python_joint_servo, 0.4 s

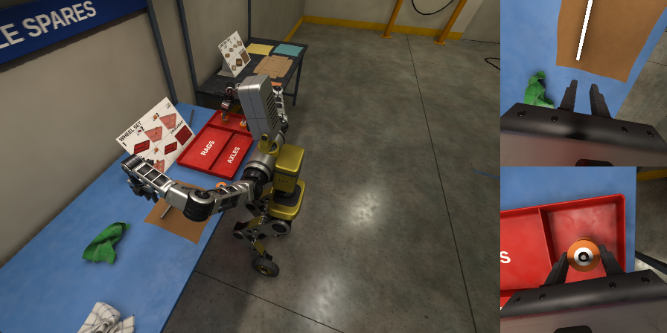R joints 114 73 -107 95 -87 81 14, 475 -415 77, 25 3 -97, 11 -99 0, 55. L joints -23 126 30 86 -57 95 -76, 419 405 203, 0 0 -100, -100 0 0, 25. Torso joints 311. Base. Camera -159 777 1005, 24 -63 -74, -94 -35 0
right.servo_j([1.982, 1.280, -1.869, 1.650, -1.511, 1.414, 0.252])
right.gripper.move(0.055)
left.servo_j([-0.398, 2.205, 0.523, 1.494, -0.992, 1.650, -1.331])
left.gripper.move(0.025)
torso.move(0.311)
base.move(0.000, 0.000, 0.000)

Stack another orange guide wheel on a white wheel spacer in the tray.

right.servo_j([1.961, 1.284, -1.874, 1.655, -1.517, 1.393, 0.253])
right.gripper.move(0.047)
left.servo_j([-0.399, 2.206, 0.523, 1.493, -0.992, 1.649, -1.331])
